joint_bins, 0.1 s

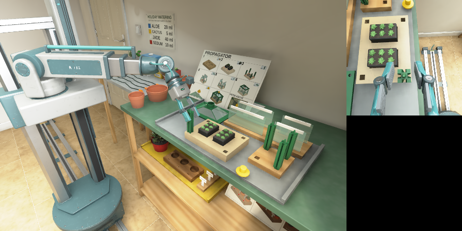R joints -45 87 39 45 -32 -61 -125, 577 387 946, 64 0 -77, 0 -100 0, 38. Torso joints 656. Base. Camera 1058 -111 1343, -67 56 -49, 66 75 -4

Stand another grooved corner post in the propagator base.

129 134 130 130 130 123 124 100 128 128 128 128
